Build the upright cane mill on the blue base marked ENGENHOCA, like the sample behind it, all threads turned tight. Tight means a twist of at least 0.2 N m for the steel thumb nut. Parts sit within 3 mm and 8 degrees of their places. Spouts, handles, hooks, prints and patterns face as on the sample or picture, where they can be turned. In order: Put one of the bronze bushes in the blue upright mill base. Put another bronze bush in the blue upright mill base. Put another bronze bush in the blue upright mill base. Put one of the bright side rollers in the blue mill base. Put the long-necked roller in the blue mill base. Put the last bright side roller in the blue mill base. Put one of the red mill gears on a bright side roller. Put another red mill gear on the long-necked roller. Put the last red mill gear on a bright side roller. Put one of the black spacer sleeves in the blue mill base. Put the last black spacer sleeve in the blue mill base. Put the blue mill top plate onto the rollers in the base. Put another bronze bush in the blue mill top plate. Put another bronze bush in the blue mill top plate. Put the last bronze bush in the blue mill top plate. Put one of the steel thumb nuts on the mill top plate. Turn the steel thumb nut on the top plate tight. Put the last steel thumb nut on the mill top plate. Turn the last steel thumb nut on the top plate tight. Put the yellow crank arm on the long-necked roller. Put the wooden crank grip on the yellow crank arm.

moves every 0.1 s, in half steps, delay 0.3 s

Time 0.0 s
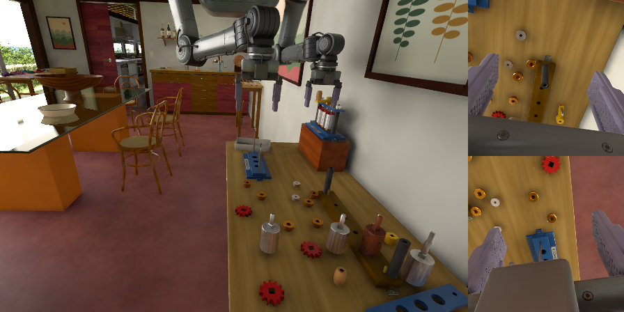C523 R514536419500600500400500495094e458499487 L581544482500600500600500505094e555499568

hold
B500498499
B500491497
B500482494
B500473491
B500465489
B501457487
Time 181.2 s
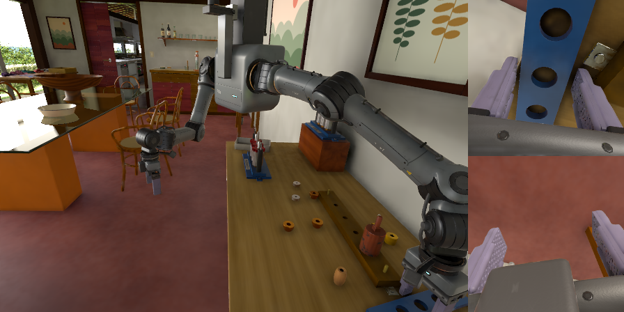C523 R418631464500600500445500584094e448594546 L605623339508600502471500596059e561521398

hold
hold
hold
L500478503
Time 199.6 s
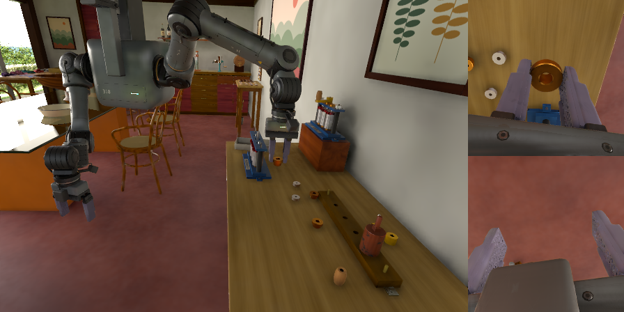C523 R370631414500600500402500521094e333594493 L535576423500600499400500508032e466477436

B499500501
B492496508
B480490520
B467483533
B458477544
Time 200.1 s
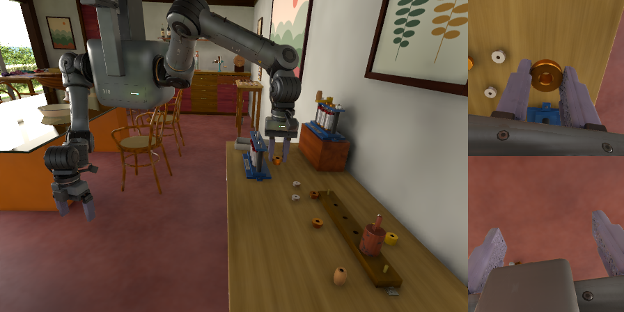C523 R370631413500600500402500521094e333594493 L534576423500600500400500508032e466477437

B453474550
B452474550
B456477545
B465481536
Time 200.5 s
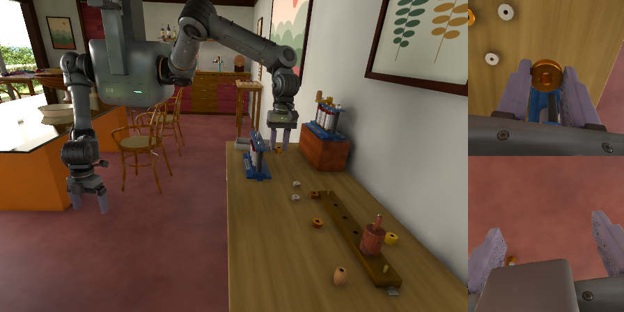C523 R377631427500600500401500511094e332594503 L540576452500600500400500498032e470477459

B477487525
B491495511
hold
hold
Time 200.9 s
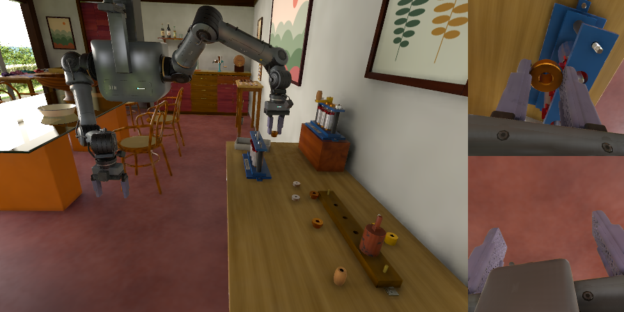C523 R384631449500600500400500498094e329594517 L542576497500600500401500485032e472477492

hold
hold
hold
hold
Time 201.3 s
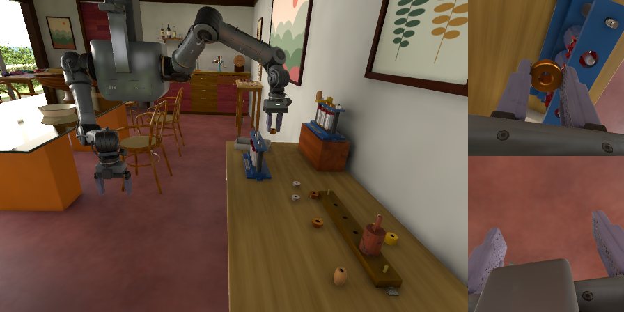C523 R385631450500600500400500496094e329594518 L542576501500600499402500483032e472477496

hold
hold
hold
L489496515500502500500
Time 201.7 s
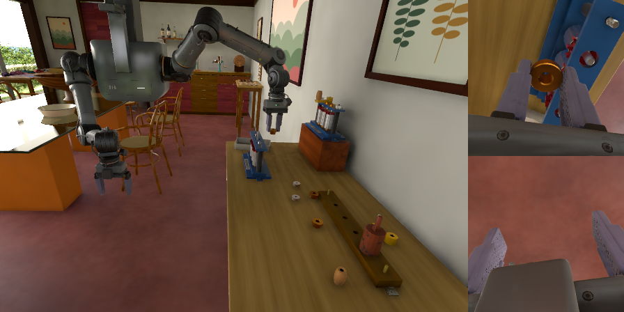C523 R385631450500600500400500496094e329594518 L542576501500600500402500483032e472477496

L477492533500506500500
L465490552500508500500
L457488564501510501500
L451488570501510501500
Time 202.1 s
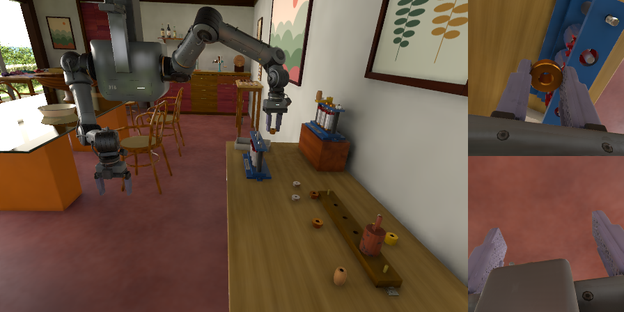C523 R385631450500600500400500496094e329594518 L541575502500600500401500483032e471477496

L453494568500510500500
L463518551500508500500
L478542532501506501500
L491546516
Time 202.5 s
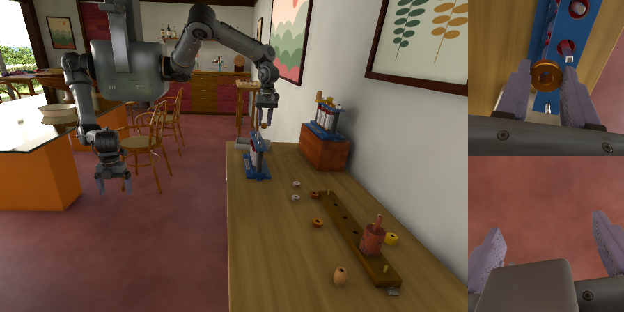C523 R385631450500600500400500496094e329594518 L532573516500600500400500490032e466475494

L496536504e511514497
L500518500
hold
hold
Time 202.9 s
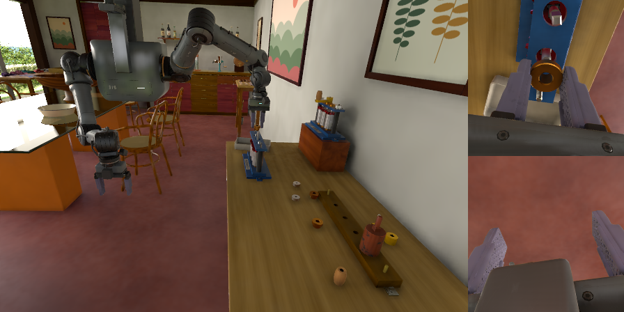C523 R385631450500600500400500496094e329594518 L526580524500600500400500495032e466479492

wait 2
L501502499
L501506496
L501508499
L501510499
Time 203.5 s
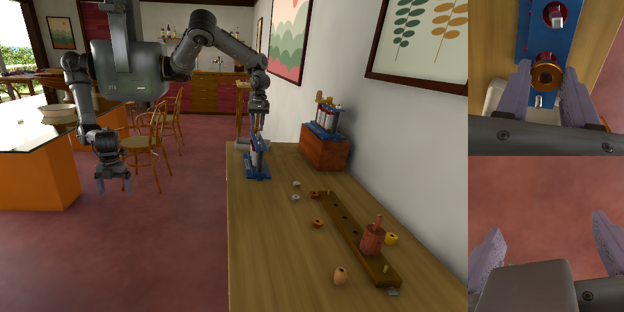C523 R385631450500600500400500496094e329594518 L526582524500600500400500495032e467479492

L500510500
L500508500
L500508500
L500510500
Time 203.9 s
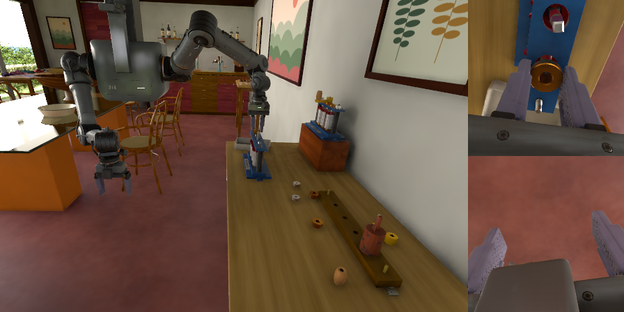C523 R385631450500600500400500496094e329594518 L526584523500600500400500495032e468480492

L500510500
L500510500
L500512500
L500512500
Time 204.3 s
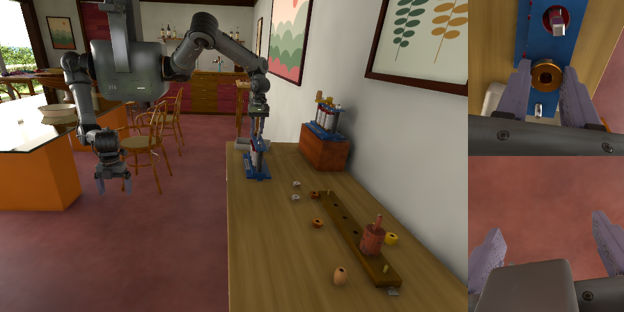C523 R385631450500600500400500496094e329594518 L526586523500600500400500495032e469482492

L500514500
L500516500
L500514500
hold
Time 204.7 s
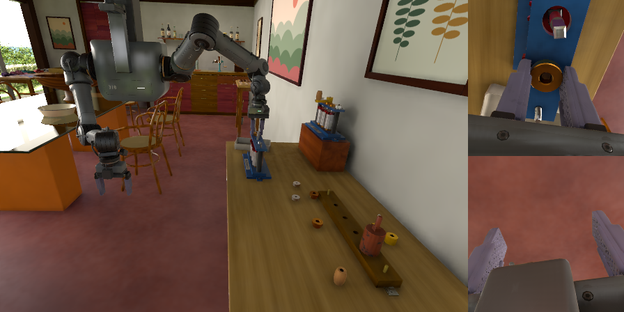C523 R385631450500600500400500496094e329594518 L526588523500600500400500495032e469483491

hold
L500506500
L500502500501500499510
L500500500
L500500500500500500500
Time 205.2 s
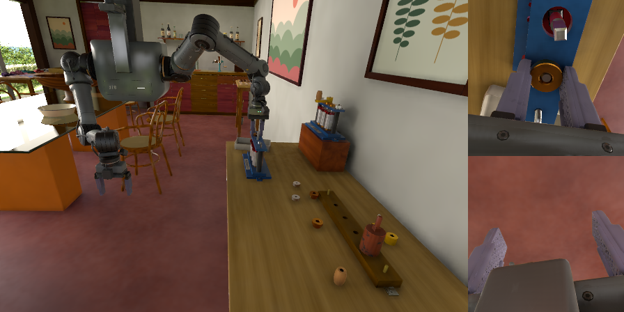C523 R385631450500600500400500496094e329594518 L526589523500600500400500495032e469483491

hold
hold
hold
hold
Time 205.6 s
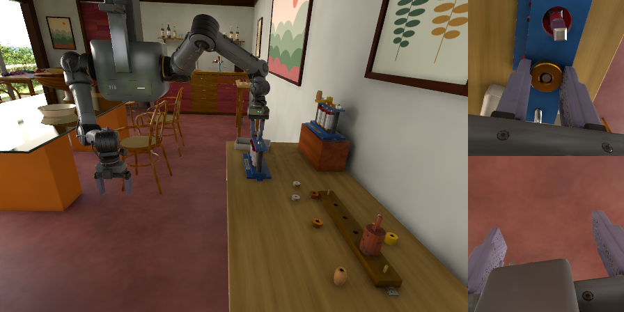C523 R385631450500600500400500496094e329595518 L526589523500600500400500495038e469483491

hold
L503478497
L507454490500498500500
L523444470500494500500
L538446448500490500510
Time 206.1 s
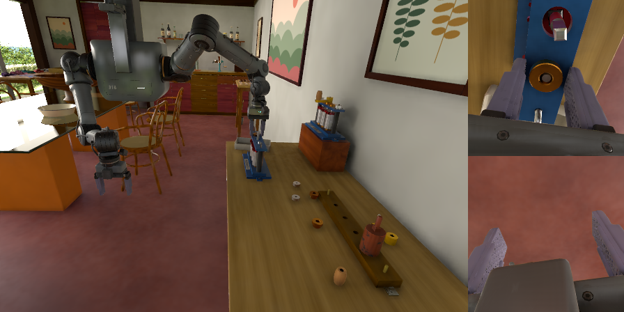C523 R385631450500600500400500496094e329594518 L526588523500600500400500495042e469483491

L547464435500488500500
L551484430500488500500e520490519
L543496442500490500500
L530500459499492499500
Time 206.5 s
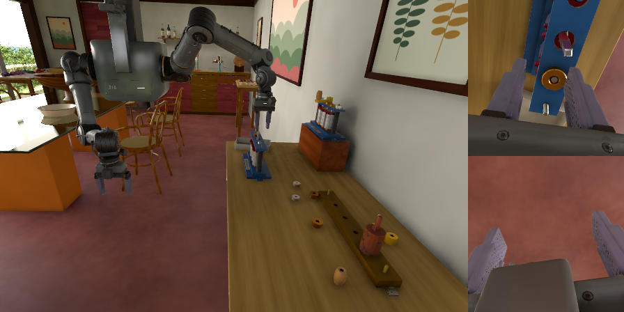C523 R385631450500600500400500496094e329594518 L532577515500600500401500490042e467478493

L516502480
hold
L500500500500500500500
hold
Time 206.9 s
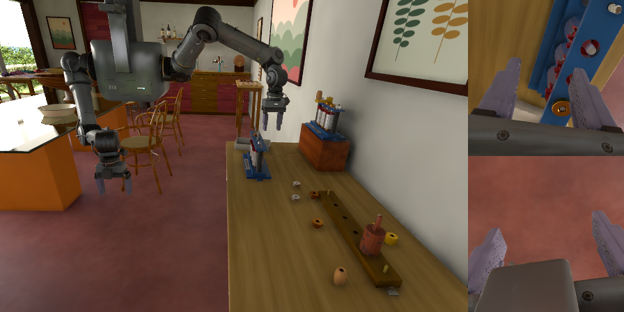C523 R385631450500600500400500496094e329595518 L541576504500600500402500482052e471477496

B501501499
B505506495
B512516486
B521526476
B529535468
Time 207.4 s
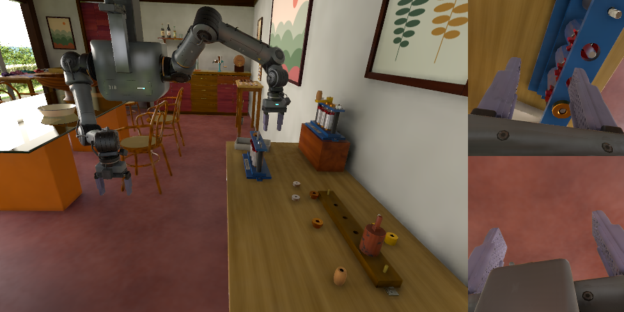C523 R385631450500600500400500496094e329595518 L541576503500600500402500482052e471477496

B535542463
B538545459
B538545458
B535543461
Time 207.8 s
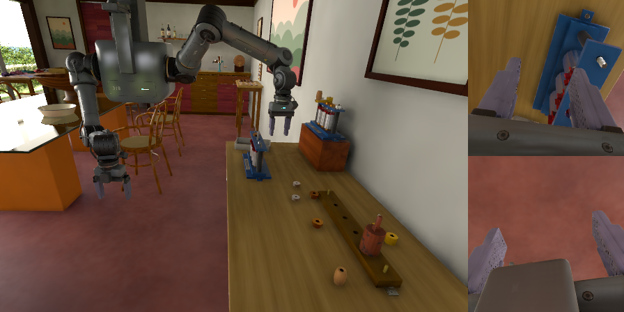C523 R388631442500600500400500502094e337595513 L547576484500600500401500489052e477477481

B531538466
B524530473
B516521481
B508510491
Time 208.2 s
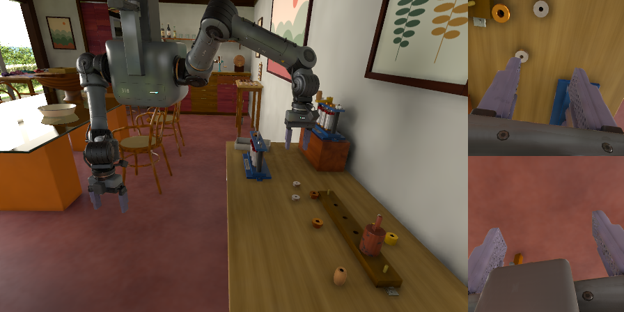C523 R393631423500600500401500515094e351595501 L556576445500600500400500502052e486477452

hold
hold
hold
hold
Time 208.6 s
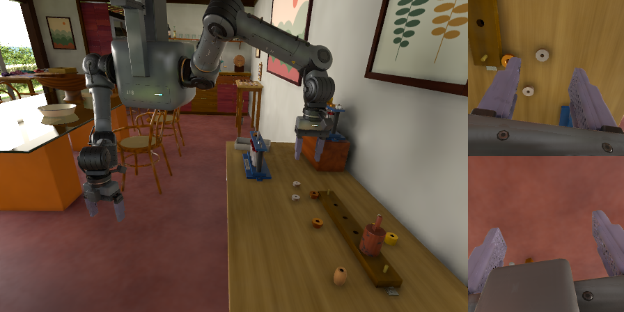C523 R394631414500600500402500521094e357595494 L559575426500600500400500508052e489477437

hold
hold
hold
L507516484500498500500
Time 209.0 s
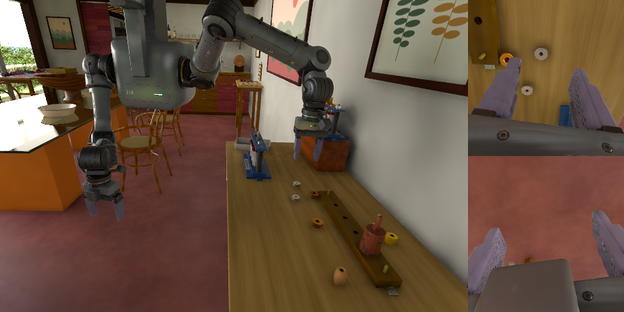C523 R394631415500600500402500521094e357595495 L558576427500600500400500508052e489477438

L514534464500494500500
L520556453500492500500
L522572447500492500500
L524580443500492500500
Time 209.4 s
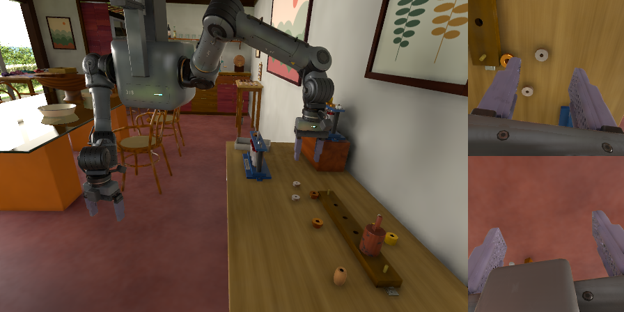C523 R394631415500600500402500521094e357595495 L559577426500600500400500507052e490478437

L525582444499490499500
L522582447499492499500
L520580453497494500500
L513568468497494500500
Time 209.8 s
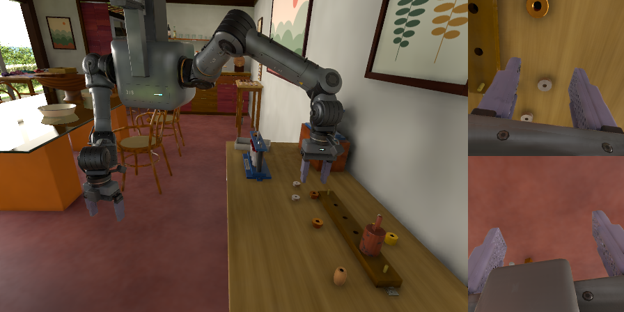C523 R394631415500600500402500521094e357595495 L564592414500600501400500501052e499488436

L507550487
L501526496
L500508497
hold
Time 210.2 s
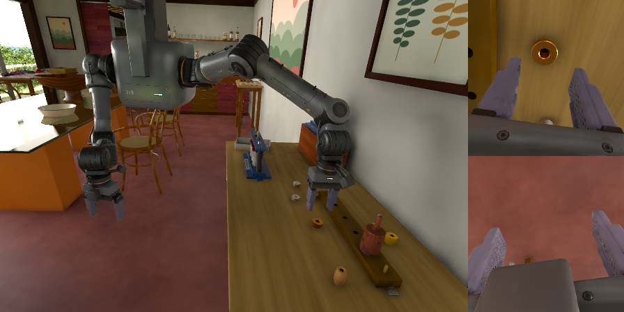C523 R394631415500600500402500521094e357595495 L568609404499600500400499495052e508502436

L500500500
hold
hold
L500518500
